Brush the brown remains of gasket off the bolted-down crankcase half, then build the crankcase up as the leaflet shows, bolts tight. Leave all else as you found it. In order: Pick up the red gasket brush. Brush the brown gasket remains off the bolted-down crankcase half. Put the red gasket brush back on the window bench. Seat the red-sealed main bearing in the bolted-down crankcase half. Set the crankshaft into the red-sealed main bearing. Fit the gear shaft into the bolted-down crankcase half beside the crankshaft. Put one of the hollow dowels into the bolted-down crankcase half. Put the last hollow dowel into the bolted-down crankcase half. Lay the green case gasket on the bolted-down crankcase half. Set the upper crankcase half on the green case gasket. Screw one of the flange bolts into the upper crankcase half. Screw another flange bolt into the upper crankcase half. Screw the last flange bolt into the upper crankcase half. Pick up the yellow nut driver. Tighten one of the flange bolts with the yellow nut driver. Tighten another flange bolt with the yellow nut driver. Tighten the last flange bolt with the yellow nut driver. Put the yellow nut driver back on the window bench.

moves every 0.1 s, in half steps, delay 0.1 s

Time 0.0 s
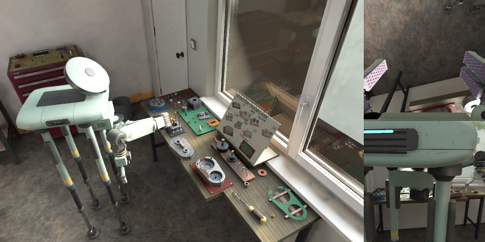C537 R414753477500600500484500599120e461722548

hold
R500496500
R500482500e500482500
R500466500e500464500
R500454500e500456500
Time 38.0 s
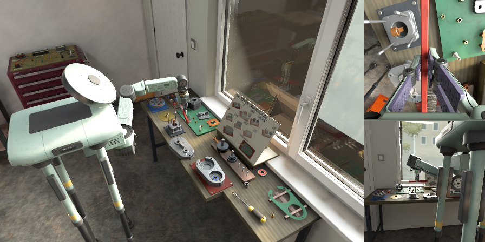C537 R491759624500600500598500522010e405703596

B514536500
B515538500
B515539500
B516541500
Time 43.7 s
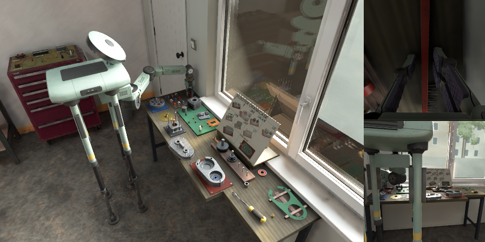C537 R504800754499600504597500523030e423727716

R500490500
R500476500
R499458499
R493440493
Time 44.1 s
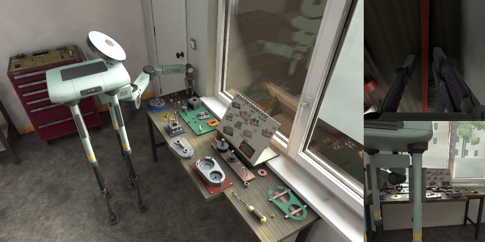C537 R505797754499600504597500523030e422726716

R482426484497500500500
R471414475
R463412469497500500500
R461408463496500498500
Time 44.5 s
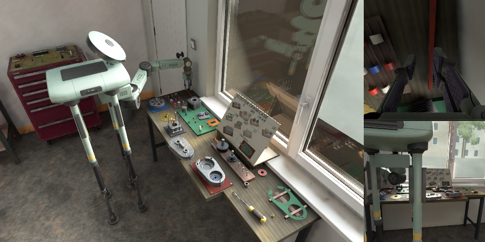C537 R500779750500600503597500523030e417717715

R468412453494508500500
R480422440496524501500
R499442419496546501470
R523470401499566501500
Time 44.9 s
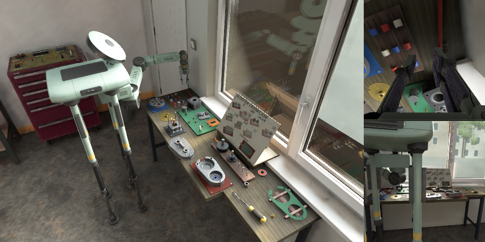C537 R494761738501600501600499510030e407706714

R539490391499578501500
R545498389499584501500
R546500387499586501500
R546500390499584501500
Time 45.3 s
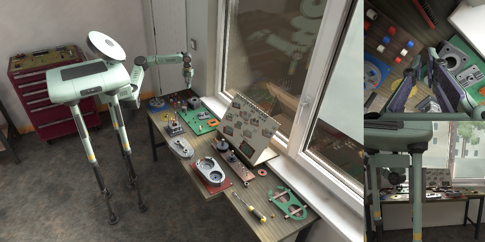C537 R502758714500600501588500452005e411704712

R547500392499584501500
R546500390499584499500
R547500389499584499500
R547500389500584500500
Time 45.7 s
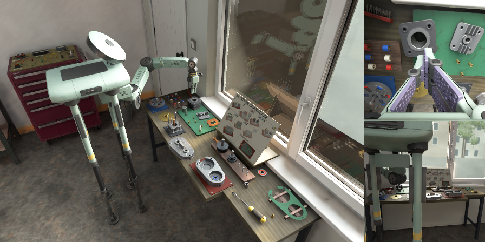C537 R513758690500600500541500409000e423706711

R546500390500584500500
R544502392497584500500
R546500390497584500500
R547500392500584500500
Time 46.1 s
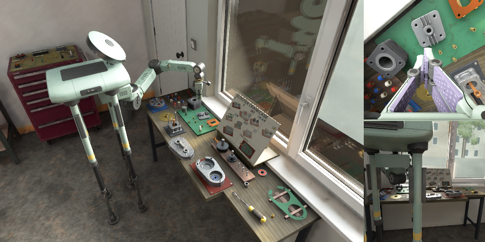C537 R523759666500600500478500402000e440709705

R546500390500584500500
R546500390499584499500
R546500390499584499500
R544500392499584499500
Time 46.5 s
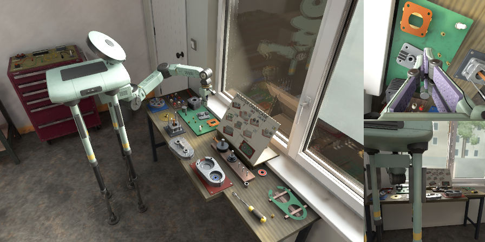C537 R533758641500600500423500436000e458711693

R544500392499584499500
R546500390500584497500
R547500392501584499500
R546500390500586500500
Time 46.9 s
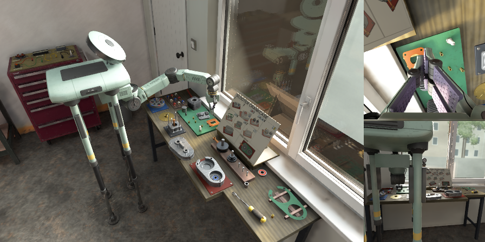C537 R543758617500600500400500494000e473714676

R543502396499580499500
R540502407499572499500
R533500424500560497500
R524498446500542497500
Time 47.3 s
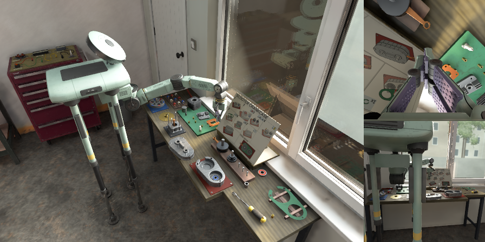C537 R552759595499600500413499550000e484716653

R514498471499524499500
R506500492
hold
hold
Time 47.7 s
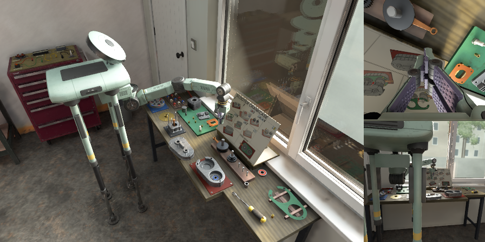C537 R555759589499600500422500563000e486716644

hold
B500499500
B500496500
B500492500
B500487500
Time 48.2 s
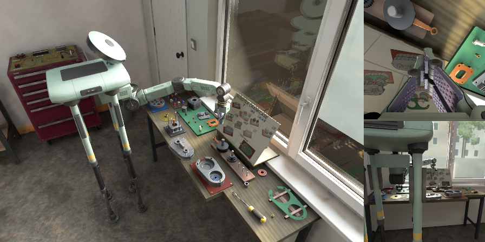C537 R555758589500600500422500562000e486716644

B500483500
B500480500
B500476500
B500473500
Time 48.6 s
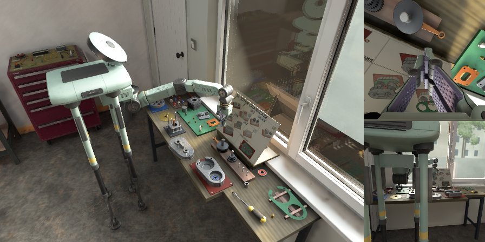C537 R558759583500600500422500562000e489716638

B500469500
R501500499500502500500 B500467500
B500464501
B501461501
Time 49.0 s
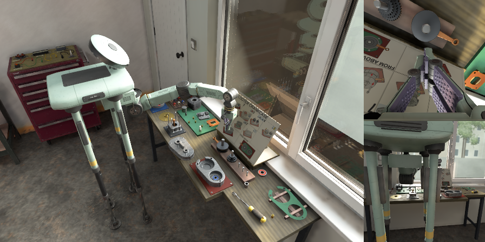C537 R564758571500600500422500563000e495716626

B501460500
B500459500
B500458500
B500457500
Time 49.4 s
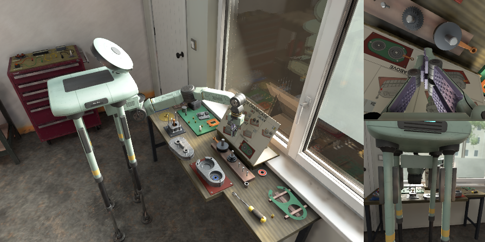C537 R572759555500600500422500563000e503716610

B500458500
B500457501
B500457501
B500459500
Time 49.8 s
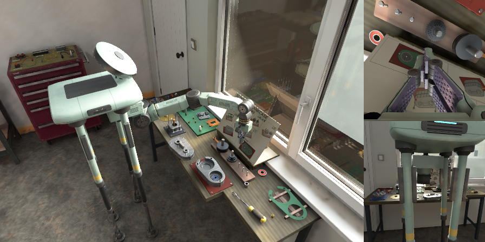C537 R581758538500600500422500563000e511716593

B500460500
R499500501 B501462500
B501465500
B500467500
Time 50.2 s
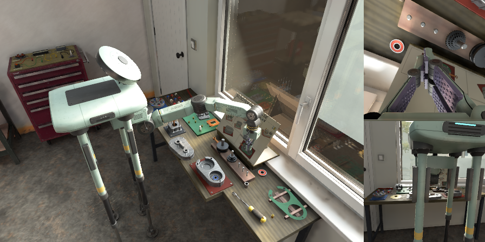C537 R588758523500600500422500563000e519716578

B500469501
B500473500
B500478500
B500481500
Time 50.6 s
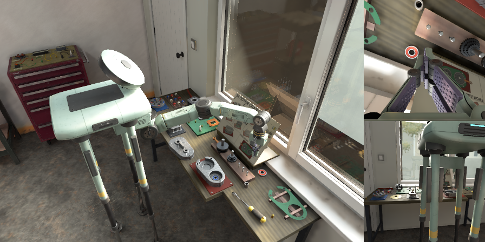C537 R595759511500600500422500563000e525716565

B500484500
B500489500
B500493500
hold
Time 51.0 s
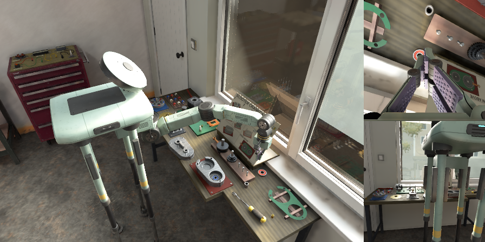C537 R598759504500600500422500563000e528716559

hold
hold
R506512503504500496500
R511526506512500492500
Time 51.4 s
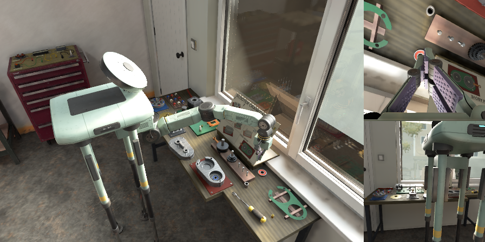C537 R598758504500600500422500563000e528716559

R518544511519500485500
R526556514525500480500
R529562517528500477500
R528562515528500477500
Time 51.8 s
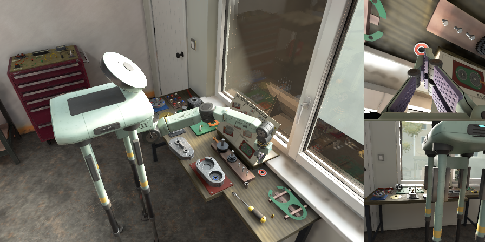C537 R602767506510599513422500563000e529717558

R528562515528500477500
R528560515525500477500
R522546512519500482500
R515530508513500488500
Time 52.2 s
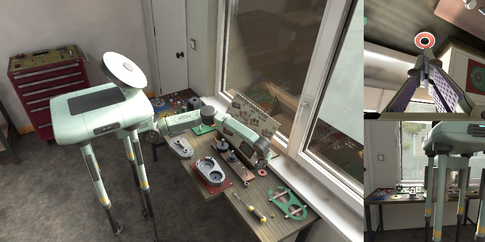C537 R608781510526591533422500563000e530721555

R506514503507500493500
hold
R500500500
hold
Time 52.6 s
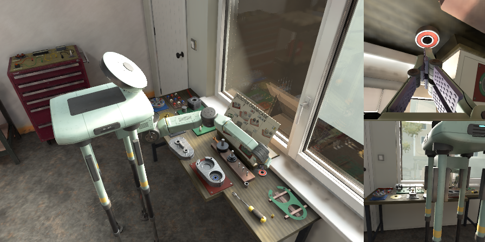C537 R610785511531587539422500562000e531722554

R501502501
R505514506
R509528510
R512536513
R514536512
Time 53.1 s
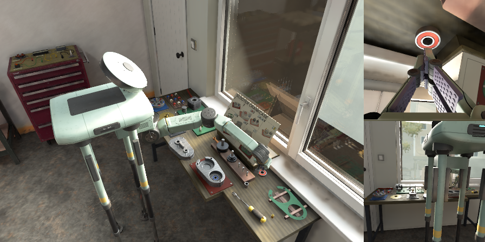C537 R611788512531587539422500563000e531724554

R508532506
R503526500
R499514490
R498510480
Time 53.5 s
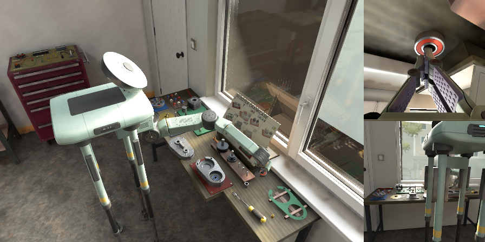C537 R613795513531587539422500562000e531728553

R499510469
R497510462
R497510462
R497510467
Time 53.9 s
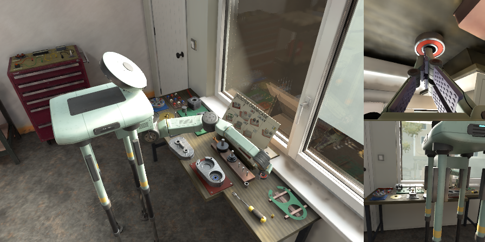C537 R613795507532587539422500562000e532729548

R498510480
hold
hold
hold
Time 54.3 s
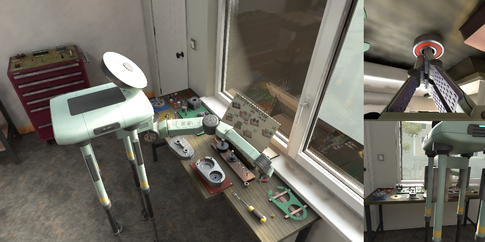C537 R612796503531587539422500563000e532730544

R500488503
R499474501499502501500
R497460500490510512500
R496460498479522525540
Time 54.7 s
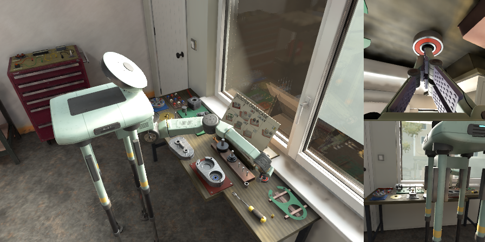C537 R612794503531587538422500563000e532728545

R493474501469536537540
R490494501463544545540
R492504500467538541540
R493506498475526529540
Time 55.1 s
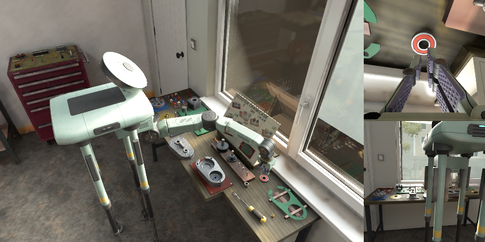C537 R611788503513598512441498580014e532728551

R494502497485516516540
R497500500497506506537
hold
hold
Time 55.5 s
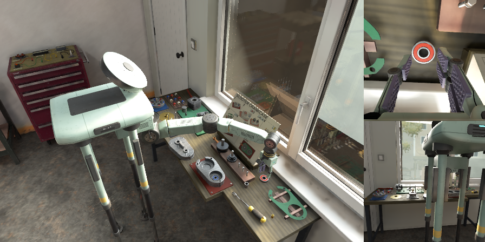C537 R610789503500600500452500588050e532731549

hold
R503510500500500500496
R504520499
R503528497
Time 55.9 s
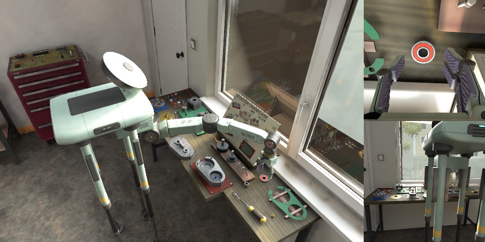C537 R610789503500600500452500588069e532731549

R500528497
R500526500
R500522500
R500520500
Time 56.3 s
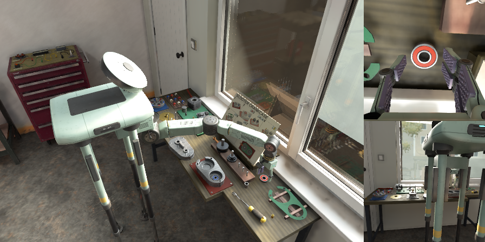C537 R610795502500600500452500588063e532734548

R500518500
hold
R501502499
R501500499499498499460
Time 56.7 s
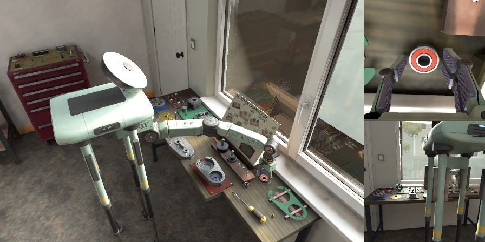C537 R610799502500600500452500588064e532736548

R500500500499498499460
R499500501500500500460
R500500500500500500460
R500500500500500500460
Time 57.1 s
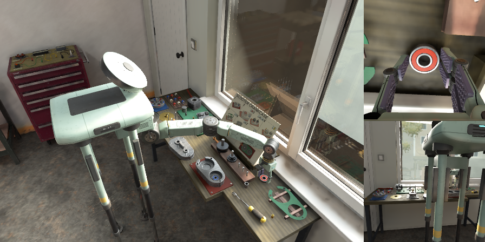C537 R610799502500600500451500587051e532736549

R500500500500500500490
R500500500500500500490
R500500500500500500490
hold
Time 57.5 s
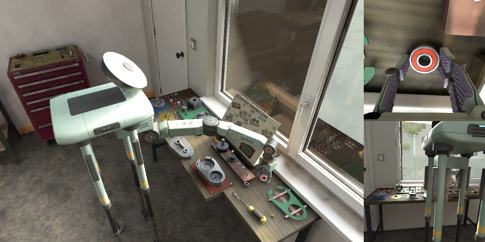C537 R610799502500600500451500587051e532736549

hold
hold
hold
R500484500
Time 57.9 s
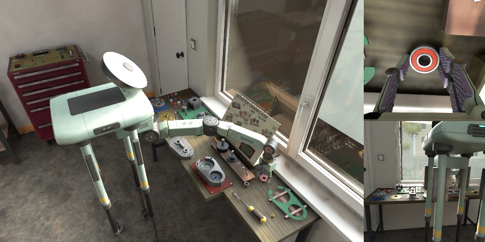C537 R610799502500600500451500587050e532736549

R500464500
R500442500
R499428501
R491420502
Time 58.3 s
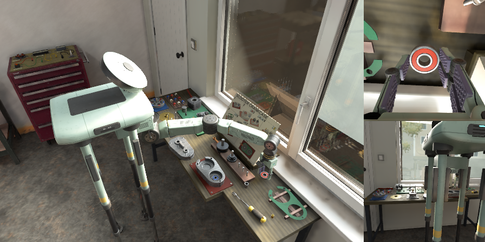C537 R610790502500600500451501587050e532732549

R477424505
R450440513
R421460523501502501500
R400478530
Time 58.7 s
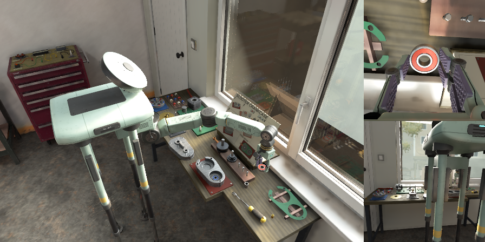C537 R602775504501600500451500587050e531724556

R390494531500502503500e467498606
R383500532
R381502533498502504500
R383500532
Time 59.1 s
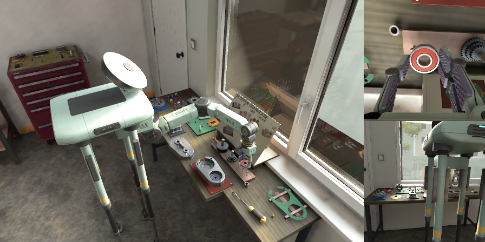C537 R578774511502600500453500588050e523722580

R380500531500502503500
R383500532
R383500532500502503500
R384500530
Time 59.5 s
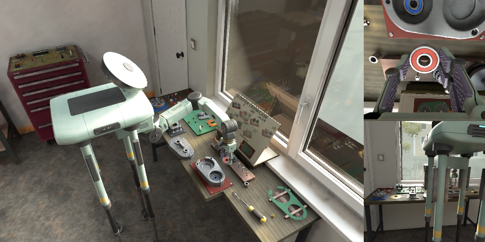C537 R552774518501600500454501589050e513721597

R387504530500502503500
R403520527
R426536519
R456542511
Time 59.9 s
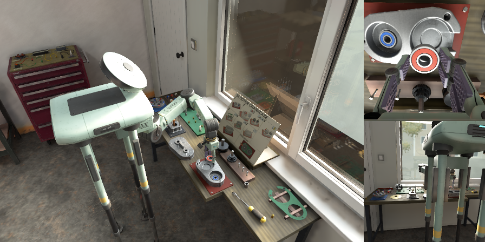C537 R529777524501600500455500589050e501721609

R486536502
R500522500
hold
hold
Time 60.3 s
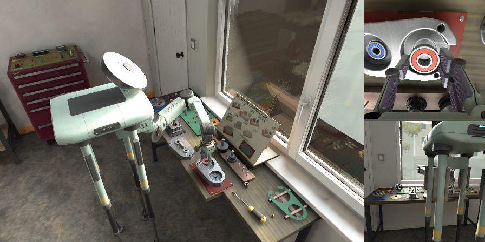C537 R526783525500600500455500589050e499724612

hold
R499512499
R497524500
R499532501
R501534501
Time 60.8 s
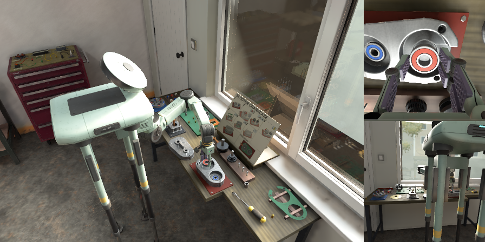C537 R526786525500600500455500589050e500726612

R500526500
R500516500
R500512500
R500510500
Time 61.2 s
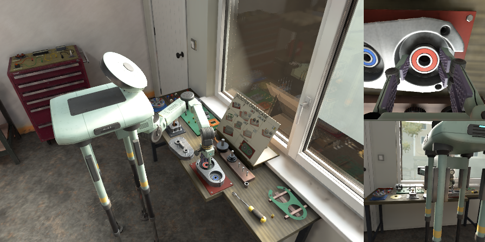C537 R526792525500600500455500589050e500728612

R500510500
R500514500
hold
hold
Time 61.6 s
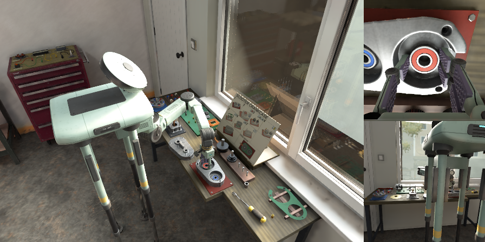C537 R526793525500600500455500589050e500729612

R500504500
R499498499
R499496499
hold
hold
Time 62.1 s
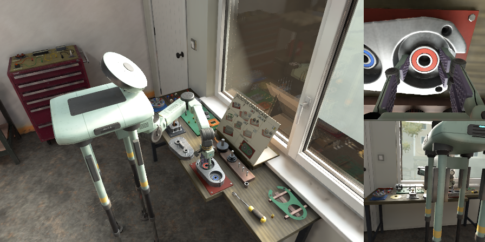C537 R526793525500600500455500589050e500729612

R500498500500500500500
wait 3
R500500500500500500510
R500500500500500500506
hold
hold
